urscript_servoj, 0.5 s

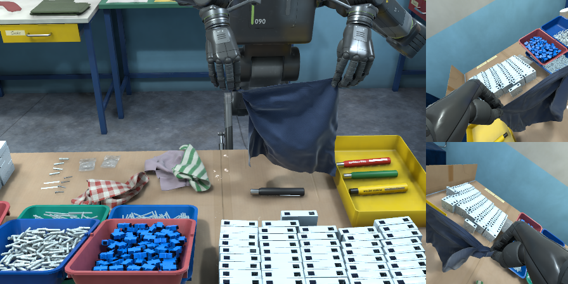R joints 115 43 -103 96 83 -61 54, 564 -157 342, -1 14 -99, 100 10 0, 0, tips 13 40 125, 21 48 125, 4 49 126, -13 47 121, -28 49 110. L joints 77 28 -48 94 56 -91 49, 564 93 345, -2 -22 -98, -99 10 0, 0, tips 14 -41 125, 21 -50 126, 5 -50 125, -13 -47 121, -28 -49 110. Torso joints 298. Base. Camera 1562 -225 808, -85 1 -53, 2 100 -1
servoj([2.0077, 0.7488, -1.7987, 1.6674, 1.4513, -1.0602, 0.9459]) # right
rq_move(255) # right
set_thumb([0.013, 0.040, 0.125]) # right
set_index([0.021, 0.048, 0.125]) # right
set_middle([0.004, 0.049, 0.126]) # right
set_ring([-0.013, 0.047, 0.121]) # right
set_little([-0.028, 0.049, 0.110]) # right
servoj([1.3509, 0.4834, -0.8438, 1.6409, 0.9716, -1.5913, 0.8495]) # left
rq_move(255) # left
set_thumb([0.014, -0.041, 0.125]) # left
set_index([0.021, -0.050, 0.126]) # left
set_middle([0.005, -0.050, 0.125]) # left
set_ring([-0.013, -0.047, 0.121]) # left
set_little([-0.028, -0.049, 0.110]) # left
set_torso([0.298])
set_base([0.000, 0.000, 0.0000])

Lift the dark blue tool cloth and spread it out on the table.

servoj([1.9676, 0.7859, -1.7804, 1.6848, 1.4641, -1.0001, 0.9643]) # right
set_thumb([0.017, 0.059, 0.117]) # right
set_index([0.020, 0.038, 0.120]) # right
set_middle([0.004, 0.043, 0.123]) # right
servoj([1.3664, 0.4771, -0.8404, 1.6468, 0.9730, -1.6058, 0.8579]) # left
rq_move(254) # left
set_thumb([0.017, -0.061, 0.117]) # left
set_index([0.020, -0.038, 0.121]) # left
set_middle([0.005, -0.046, 0.123]) # left
set_ring([-0.013, -0.048, 0.122]) # left
set_base([0.000, 0.000, 0.0001])
